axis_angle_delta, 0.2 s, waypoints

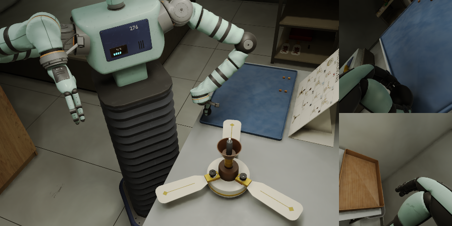R 461 -231 1416, 1 -1 -100, 100 0 1, 81, tips 13 -10 103, 18 89 104, 3 90 105. L 84 328 861, 1 -1 -100, 79 -61 1, 35, tips 13 -14 105, 18 -62 106, 3 -61 106. Base. Camera 1143 -196 1938, -71 22 -67, 38 92 -10

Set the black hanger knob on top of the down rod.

right position: 1.5 -1.2 -0.8; rotation: 0.52 0.85 -0.02 0.8
left position: 0.9 -0.7 0.2; rotation: 0.63 0.78 0.02 0.8; gripper: 2.0; thumb: 0.0 -1.6 -0.3; index: -0.1 1.0 -0.2; middle: 0.0 0.7 -0.2
base: 1.4 -1.4 -0.1
